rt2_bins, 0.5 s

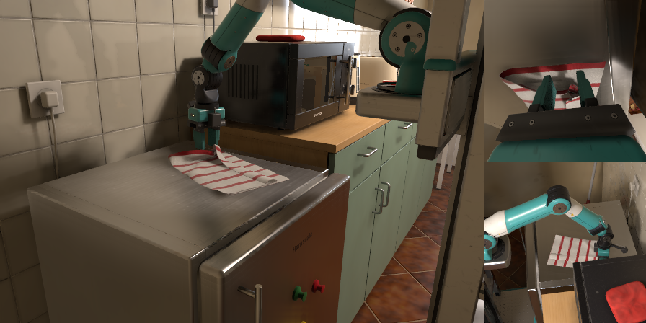R 753 -78 42, 1 3 -100, -23 -97 -4, 38. Camera 41 748 339, 55 -78 -31, -82 -58 1

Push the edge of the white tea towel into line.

0 63 167 135 122 129 120 199
